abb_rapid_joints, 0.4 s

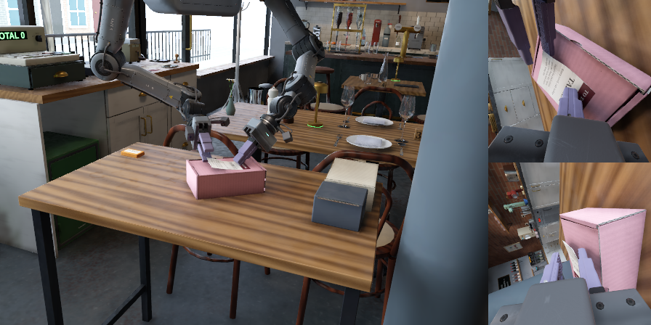R joints -24 10 -50 95 70 -5 103, 320 -166 919, 86 -33 -37, -35 13 -93, 28. L joints 36 18 -72 76 -45 -5 -68, 382 -96 905, -9 -72 -69, 9 69 -72, 0. Torso joints 612. Camera 1241 -824 1305, -71 62 -34, 64 76 5
T_ROB_R: MoveAbsJ [-24.0,10.4,-50.0,94.9,69.7,-4.7,103.4], vmax, fine, tool0;
T_ROB_R: g_MoveTo 28.0;
T_ROB_L: MoveAbsJ [35.8,18.3,-72.2,76.0,-45.3,-5.3,-68.3], vmax, fine, tool0;
T_ROB_L: g_MoveTo 0.0;
Set_torso [611.6];

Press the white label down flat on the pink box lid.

T_ROB_R: MoveAbsJ [-29.1,10.4,-48.8,97.7,69.0,-1.0,102.4], vmax, fine, tool0;
T_ROB_R: g_MoveTo 33.0;
T_ROB_L: MoveAbsJ [35.9,18.3,-72.2,76.4,-45.6,-5.9,-67.7], vmax, fine, tool0;
T_ROB_L: g_MoveTo 0.4;
